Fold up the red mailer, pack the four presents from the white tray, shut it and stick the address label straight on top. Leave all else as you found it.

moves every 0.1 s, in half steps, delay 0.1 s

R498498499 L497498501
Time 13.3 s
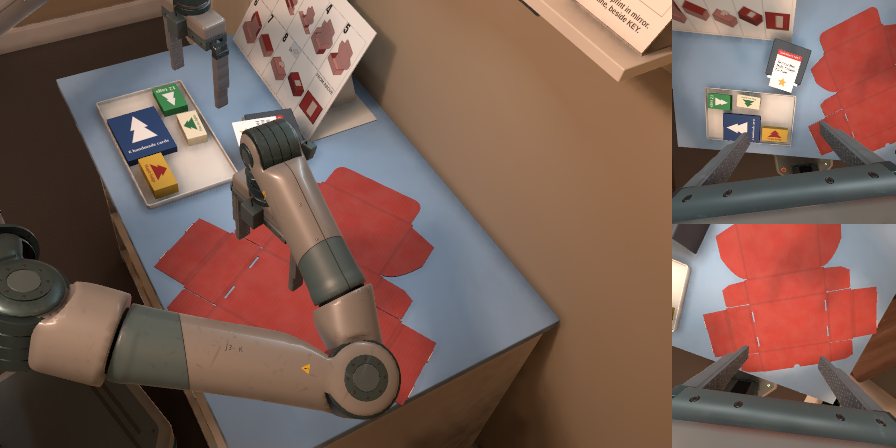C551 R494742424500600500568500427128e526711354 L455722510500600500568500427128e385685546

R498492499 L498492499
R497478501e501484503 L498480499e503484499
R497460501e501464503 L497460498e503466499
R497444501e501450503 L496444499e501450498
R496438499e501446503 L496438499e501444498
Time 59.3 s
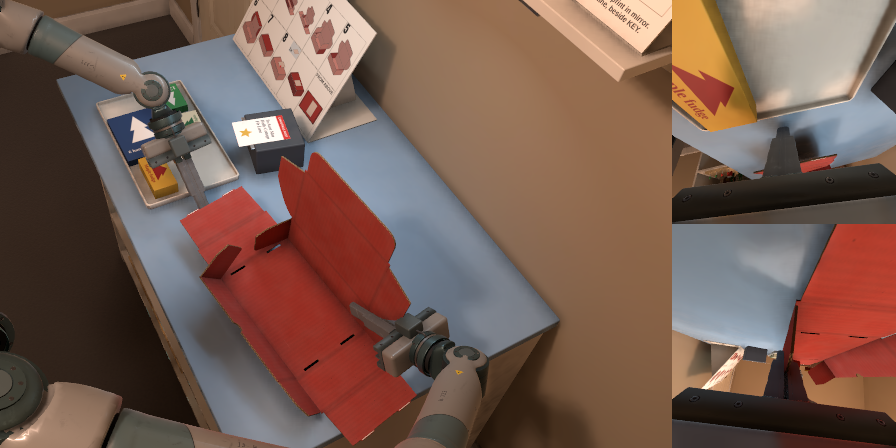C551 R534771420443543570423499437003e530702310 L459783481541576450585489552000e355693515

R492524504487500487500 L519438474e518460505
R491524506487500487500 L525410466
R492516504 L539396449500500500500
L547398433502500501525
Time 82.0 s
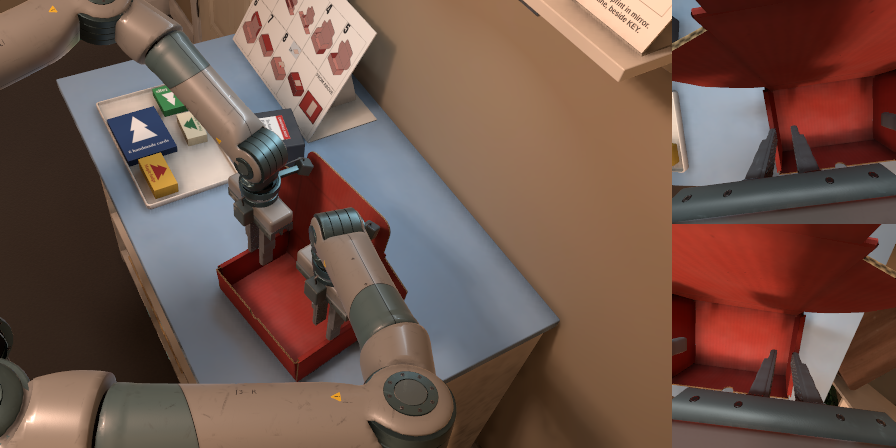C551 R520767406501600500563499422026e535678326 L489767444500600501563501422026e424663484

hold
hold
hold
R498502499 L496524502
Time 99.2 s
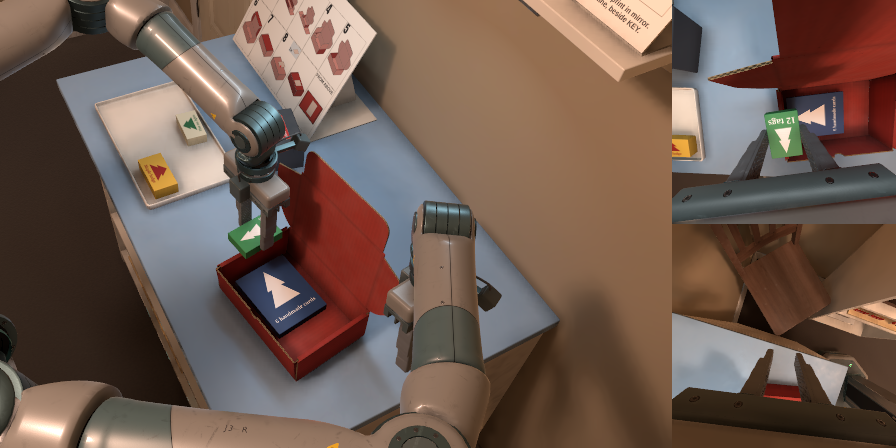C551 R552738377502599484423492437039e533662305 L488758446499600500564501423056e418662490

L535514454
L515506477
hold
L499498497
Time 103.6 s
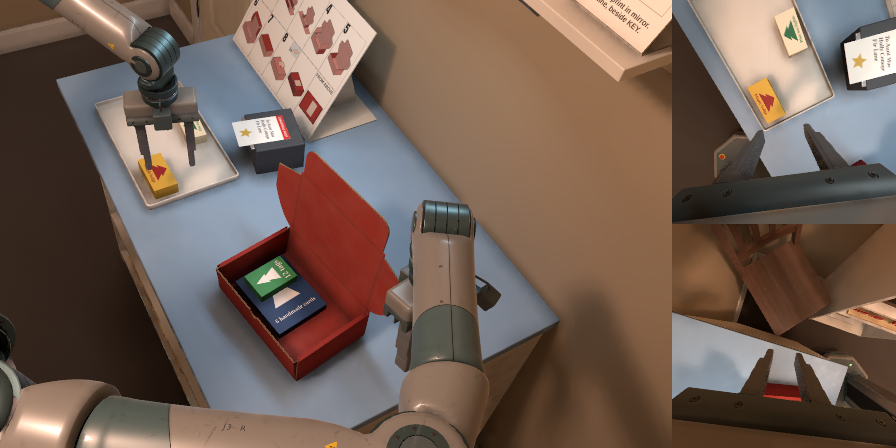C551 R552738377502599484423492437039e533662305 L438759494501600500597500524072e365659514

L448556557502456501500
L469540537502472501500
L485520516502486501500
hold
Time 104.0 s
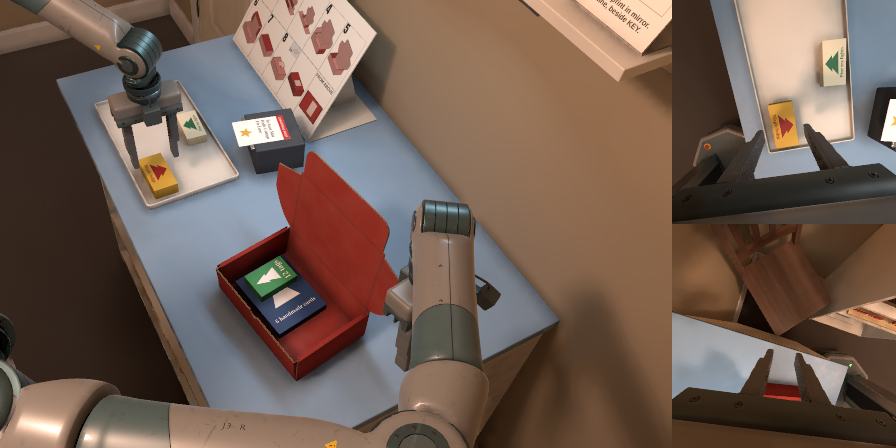C551 R552738377502599484423491437039e533662305 L430769503500600499588500548072e354664516

L497500501
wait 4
L499498497
hold
hold
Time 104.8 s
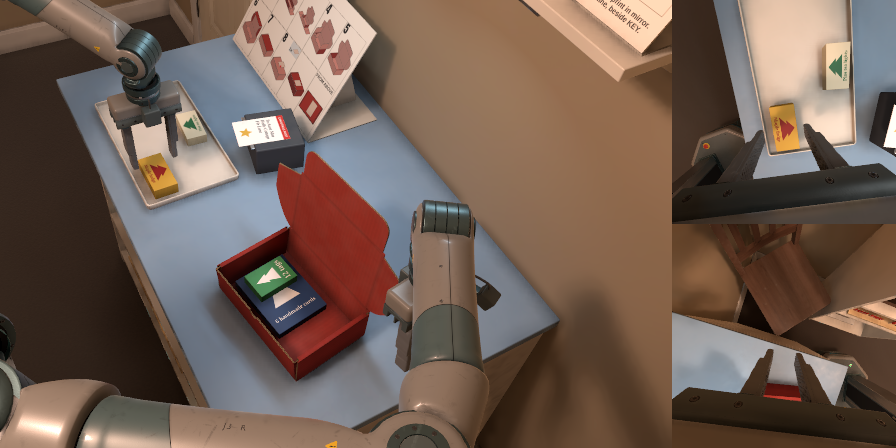C551 R552738377502599484423491437039e533662305 L429769504500600500587500549072e354665516

hold
L499530497
L501558496500498500500
L499570494
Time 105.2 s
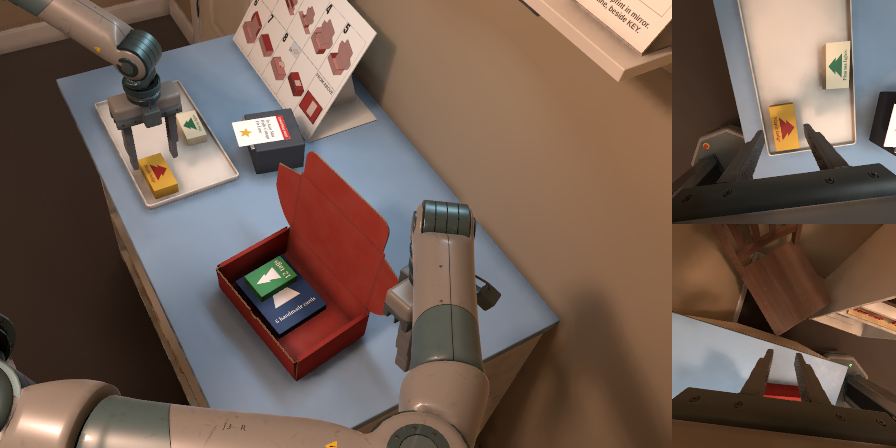C551 R552738377502599484423492437039e533662305 L430770504500600500587500549072e354665516

L499558497
L498536499
L498516499501500498472
hold
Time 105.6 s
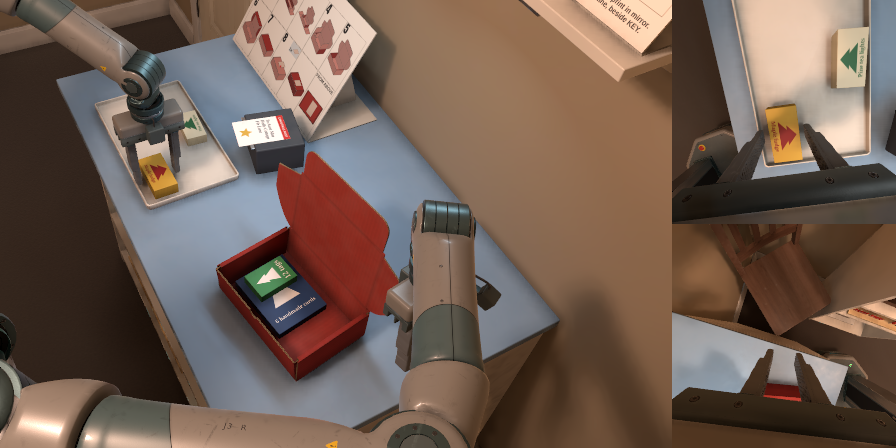C551 R552738378502599484423491437039e533662305 L430781503499600500587501550072e357671517

hold
hold
L498496499
L498482499500500500492
L499460497e498478499
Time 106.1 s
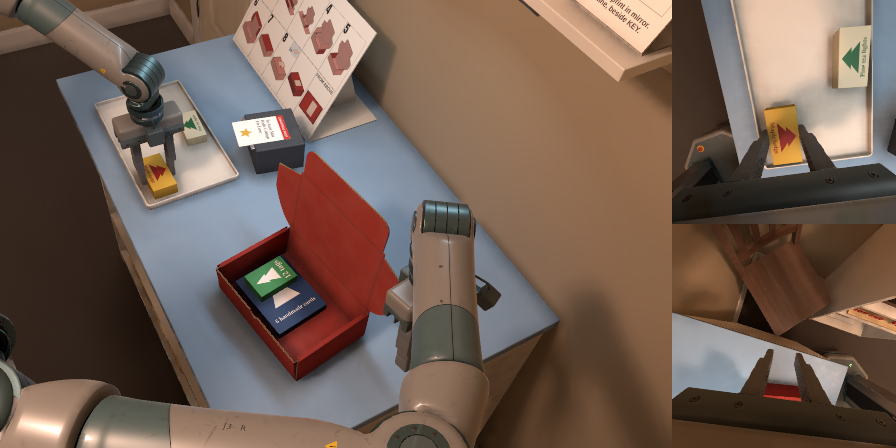C551 R552738377502599484423492437039e533662305 L430782503500600500587500550052e357672517

L506424492e497458498
L516398479500502500500e502446497
L539386456500512500500e527438492
L561396433500526500500e558446488
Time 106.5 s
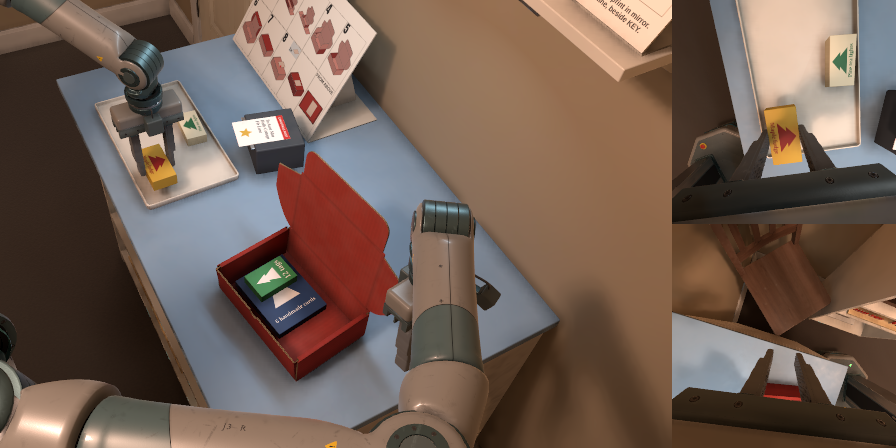C551 R552738378502599484423491437039e533662305 L431771502500600500587500550052e355666516

L585426412500544500500e600460480
L602454397500558500500e623476473
L610478388500566500500e637492466
L614488386500570500500e640500458
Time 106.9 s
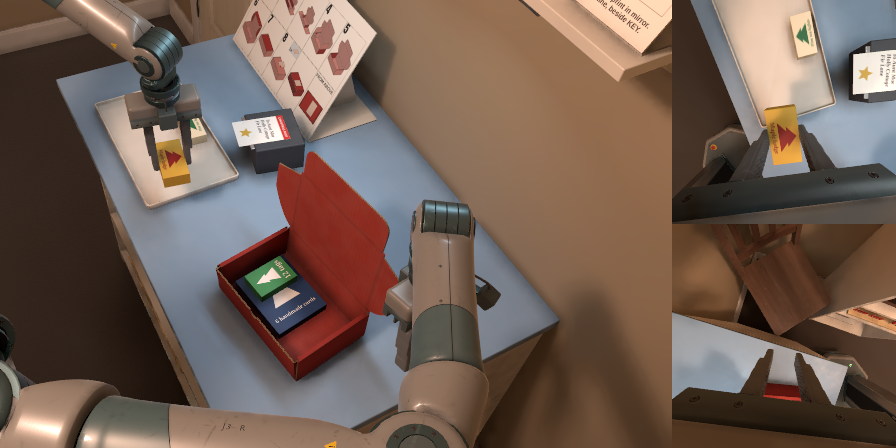C551 R552738377502599484423492437039e533662305 L444757489500600500596500529052e369658513

L612492385498570499500e642502448
L611494386498572499500
L611492386498570499500
L611494386499570497500
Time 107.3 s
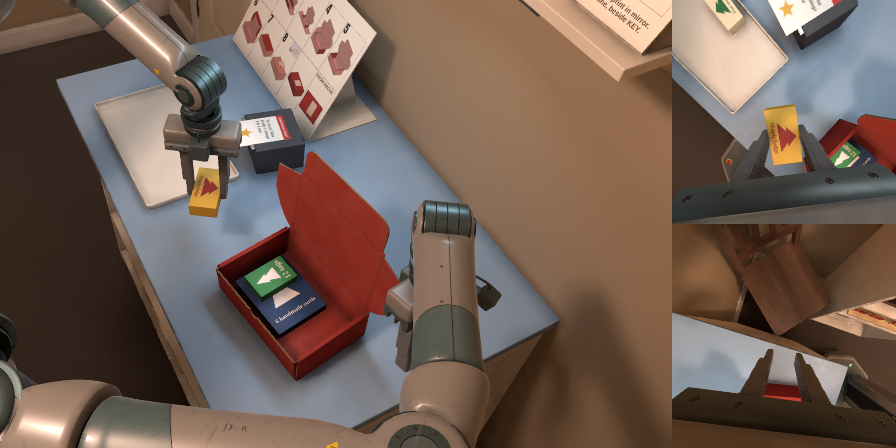C551 R552738377502599484423491437039e533662305 L464756469499600500599501487052e394657505

L612496385499570497500
L612500385499572497500
L608506384501572498500e618528401
L603514384499568497500e608532399
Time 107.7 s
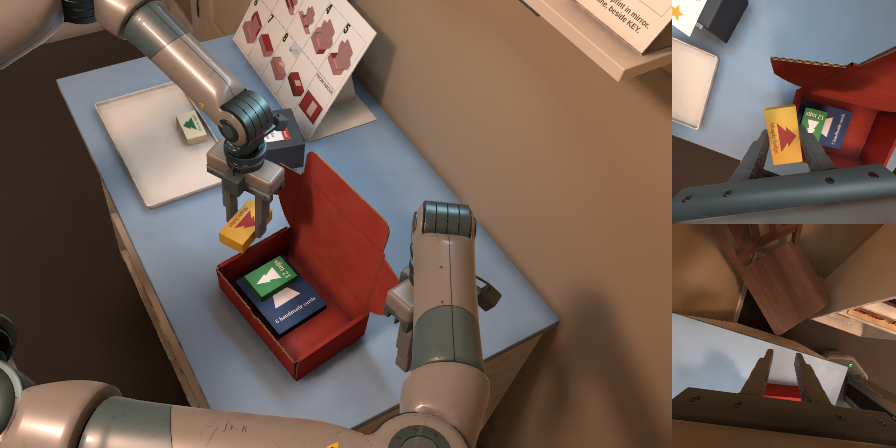C551 R552738377502599484423492437039e533662305 L484755449499600500584500446052e416661492

L589520394499548497500
L575524408
L553520434501508498500
L533512457
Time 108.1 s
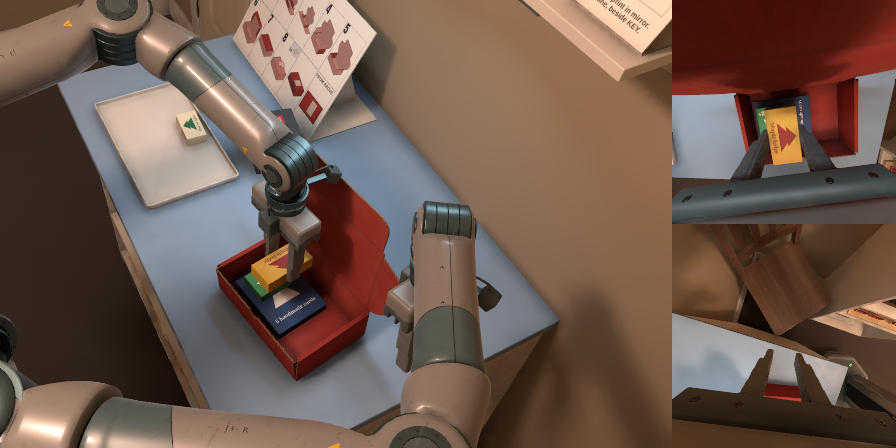C551 R552738377502599484423492437039e533662305 L501759430499600499563500423052e433666475

L516504479
hold
hold
L497498501
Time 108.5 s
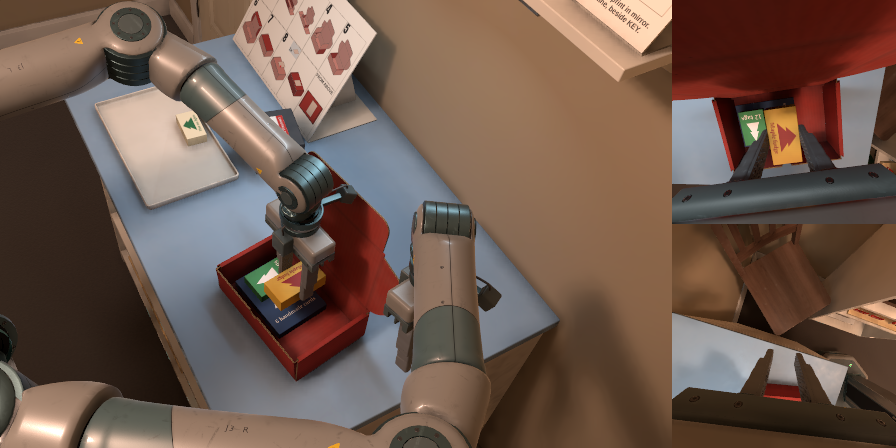C551 R552738377502599484423491437039e533662305 L506761424499600500563500422052e437668469

hold
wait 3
L494498501
hold
hold
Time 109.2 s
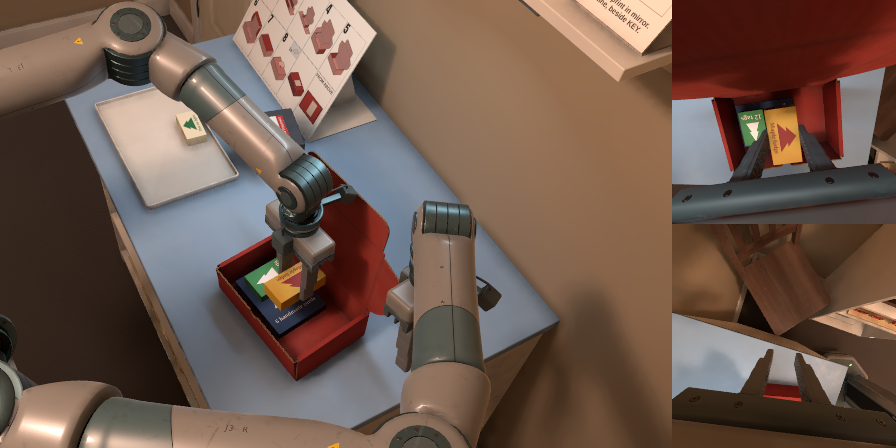C551 R552738377502599484423491437039e533662305 L506761424500600500563500422052e437668469

hold
L497524501
L497550501
L496572499
L496572499
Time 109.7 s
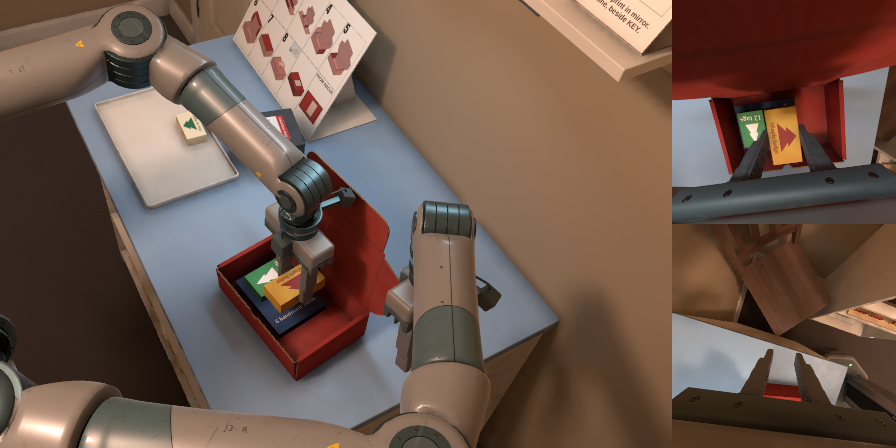C551 R552738377502599484423492437039e533662305 L506765425499600500563500422052e437671469

L497560498
L498542499
L498522499
hold
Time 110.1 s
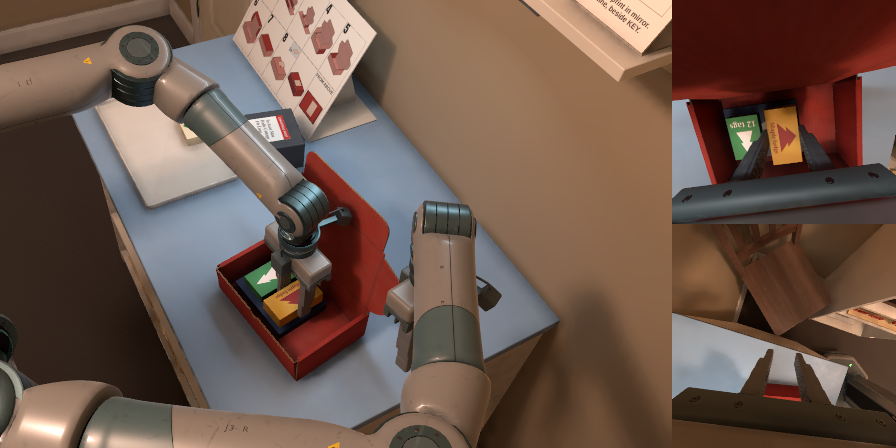C551 R552738377502599484423491437039e533662305 L505776424499600500563500422052e438679467

hold
hold
L496498499498500499515
L496498499498500499509
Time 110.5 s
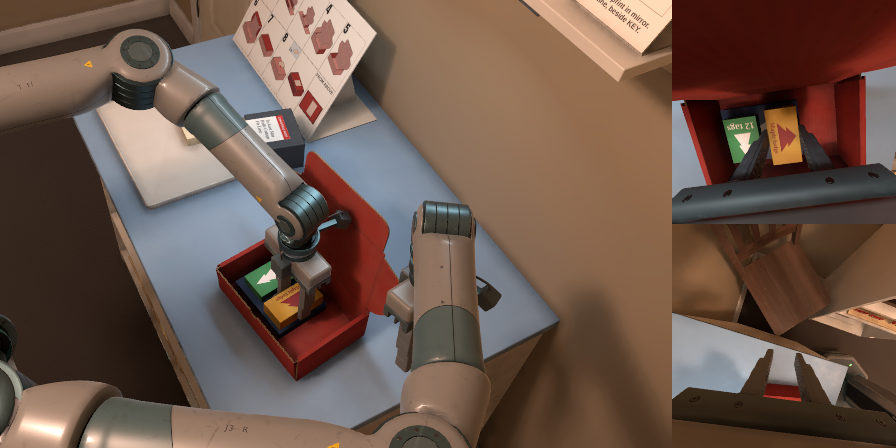C551 R552738377502599484423492437039e533662305 L506777424500600500563500422052e438679467

hold
hold
L497490501
L497452501
L495406504
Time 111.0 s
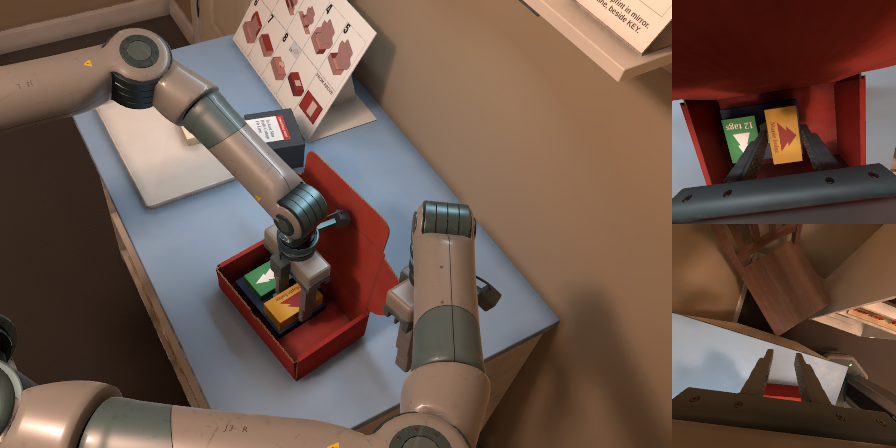C551 R552738377502599484423492437039e533662305 L505777424500600499563499422061e438679468

L480372520e478414529
L455368542
L423402573500502500500
L398442600500502500540
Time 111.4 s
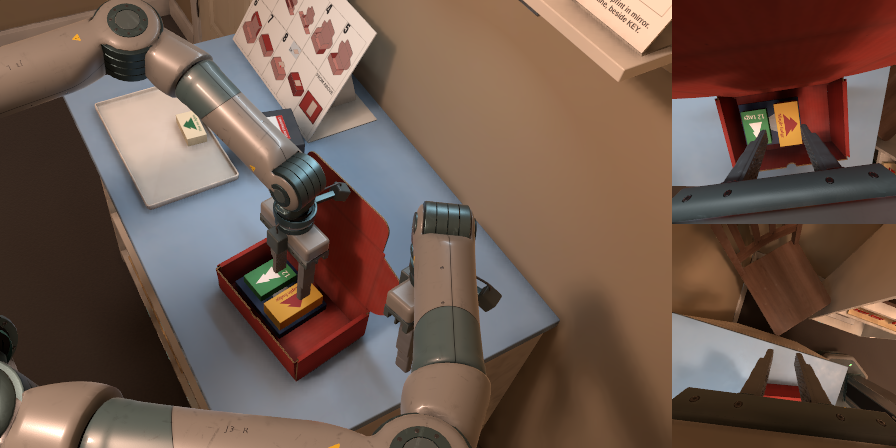C551 R552738377502599484423491437039e533662305 L503759427501600500563499422061e434666473

L381478618501506503540
L377492625501508503538e384482603
L379500629501508503500
L386502633499508502500
